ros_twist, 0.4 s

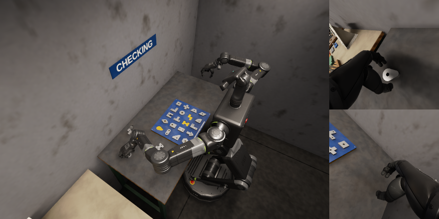R 327 -419 1065, 0 0 -100, 98 17 1, 49, tips 15 15 124, 24 79 125, 6 78 126, -10 41 66, -21 39 60. L 521 468 883, 0 0 -100, -52 -85 0, 60, tips 15 -9 124, 24 -85 125, 7 -85 125, -10 -40 66, -21 -39 59. Base. Camera -47 797 2050, 37 -54 -76, -84 -54 -3

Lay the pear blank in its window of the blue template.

right_twist: {linear: {x: 0.000, y: 0.000, z: 0.000}, angular: {x: 0.00, y: 0.00, z: 0.00}}
right_gripper: {position: 0.049}
right_thumb: {thumb_x: 0.000, thumb_y: 0.000, thumb_z: 0.000}
right_index: {index_x: 0.000, index_y: 0.000, index_z: 0.000}
right_middle: {middle_x: 0.000, middle_y: 0.000, middle_z: 0.000}
right_ring: {ring_x: 0.000, ring_y: 0.000, ring_z: 0.000}
right_little: {little_x: 0.000, little_y: 0.000, little_z: 0.000}
left_twist: {linear: {x: -0.004, y: 0.000, z: -0.036}, angular: {x: 0.00, y: 0.00, z: 0.00}}
left_gripper: {position: 0.038}
left_thumb: {thumb_x: 0.000, thumb_y: -0.034, thumb_z: 0.000}
left_index: {index_x: 0.000, index_y: 0.034, index_z: 0.000}
left_middle: {middle_x: 0.000, middle_y: 0.031, middle_z: 0.000}
left_ring: {ring_x: 0.000, ring_y: 0.000, ring_z: 0.000}
left_little: {little_x: 0.000, little_y: 0.000, little_z: 0.000}
cmd_vel: {linear: {x: 0.000, y: 0.000}, angular: {z: 0.000}}
